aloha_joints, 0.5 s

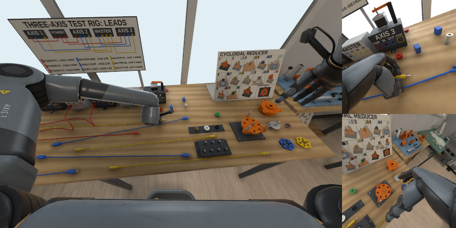R joints 65 124 -54 117 -84 84 -98, 419 -402 285, -1 25 -97, 41 -88 -23, 96, tips 17 -13 122, 29 106 123, 6 107 125, -18 107 121. L joints 85 52 -100 108 -135 60 -58, 523 68 -3, 5 -24 -97, -92 -40 6, 0, tips 18 -34 106, 25 -55 108, 6 -44 72, -13 -40 64. Torso joints 650. Base. Camera 126 0 558, 62 0 -78, 1 -100 0
[1.476, 0.910, -1.753, 1.884, -2.351, 1.052, -1.016, 0.00, 0.018, -0.034, 0.106, 0.025, -0.055, 0.108, 0.006, -0.044, 0.072, -0.013, -0.040, 0.064, 1.130, 2.171, -0.946, 2.042, -1.465, 1.464, -1.704, 1.00, 0.017, -0.013, 0.122, 0.029, 0.106, 0.123, 0.006, 0.107, 0.125, -0.018, 0.107, 0.121, 0.650, 0.000, 0.000, 0.000]

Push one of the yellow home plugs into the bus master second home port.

[1.541, 0.982, -1.714, 1.945, -2.250, 1.113, -1.033, 0.00, 0.019, -0.038, 0.105, 0.025, -0.052, 0.106, 0.006, -0.044, 0.067, -0.013, -0.040, 0.059, 1.130, 2.171, -0.946, 2.042, -1.465, 1.464, -1.703, 1.00, 0.017, -0.013, 0.122, 0.029, 0.106, 0.124, 0.006, 0.107, 0.125, -0.018, 0.107, 0.121, 0.650, 0.000, 0.000, 0.000]
